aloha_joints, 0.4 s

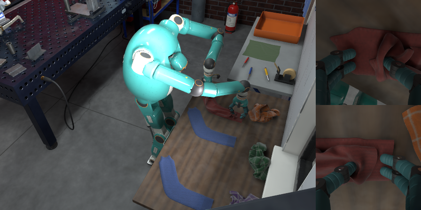R joints 80 16 -70 45 76 -79 46, 562 -34 804, 0 0 -100, 100 -2 0, 37, tips 0 -28 146, 12 26 147, -12 27 147. L joints 63 46 -75 121 -116 86 30, 313 109 802, 0 1 -100, 53 -85 -1, 43, tips 0 32 145, 12 -28 147, -12 -28 147. Torso joints 486. Base. Camera 650 -1306 2078, -33 64 -70, 91 42 -4
[1.098, 0.801, -1.311, 2.117, -2.024, 1.498, 0.525, 0.34, 0.000, 0.032, 0.145, 0.012, -0.028, 0.147, -0.012, -0.028, 0.147, 1.389, 0.271, -1.223, 0.783, 1.320, -1.384, 0.795, 0.29, 0.000, -0.028, 0.146, 0.012, 0.026, 0.147, -0.012, 0.027, 0.147, 0.486, 0.000, 0.000, 0.000]

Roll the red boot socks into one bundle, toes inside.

[1.097, 0.815, -1.308, 2.137, -2.020, 1.502, 0.530, 0.41, 0.000, 0.035, 0.146, 0.012, -0.034, 0.147, -0.012, -0.035, 0.147, 1.399, 0.258, -1.218, 0.747, 1.323, -1.386, 0.772, 0.39, 0.000, -0.035, 0.146, 0.012, 0.033, 0.147, -0.012, 0.033, 0.147, 0.486, 0.000, 0.000, 0.000]
